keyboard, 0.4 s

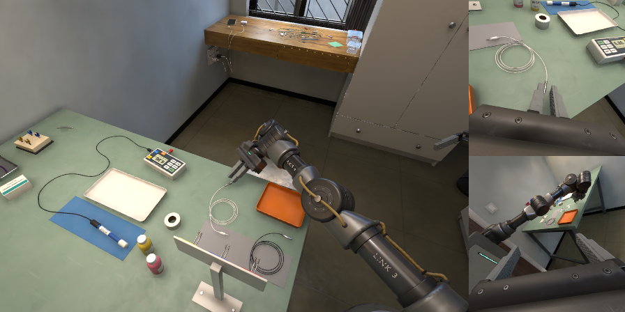R 632 449 447, -92 22 -31, -22 34 91, 110. L 5 642 515, -64 67 -37, -49 0 87, 13. Camera 675, 1 72 69, 100 -2 0

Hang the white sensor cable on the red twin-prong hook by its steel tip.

L> a4 f8 s4
